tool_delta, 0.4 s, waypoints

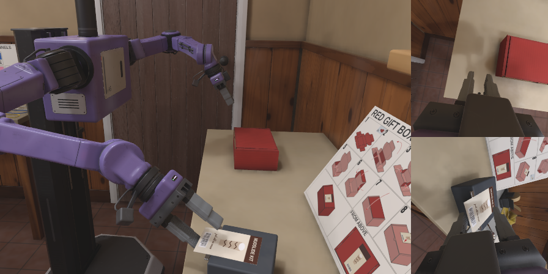R 6 371 506, 79 57 -23, 55 -82 -16, 55. L 103 304 1273, 50 87 -3, -6 0 -100, 24. Base. Camera 1245, 1 34 94, 100 -2 0

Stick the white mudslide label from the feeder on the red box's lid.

R500500500500500500460 L500500500
